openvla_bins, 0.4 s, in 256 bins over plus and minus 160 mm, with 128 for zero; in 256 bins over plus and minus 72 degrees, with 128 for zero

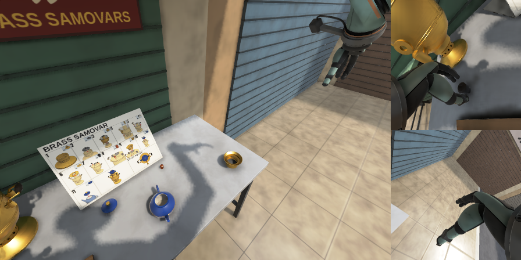R 387 -144 438, -1 77 63, 81 -37 46, 81, tips 13 -10 103, 18 89 104, 3 90 105. L -542 450 473, -1 78 63, 87 32 -38, 42, tips 12 -12 105, 20 -66 105, 5 -67 105. Base. Camera 689, 1 -78 -63

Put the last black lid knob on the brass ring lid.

128 128 128 128 128 128 255 128 128 128 128 128 128 128 128 128 128 133 132 128 128 128 132 128 128 128 128 128 128 128 128 128 128 128 128
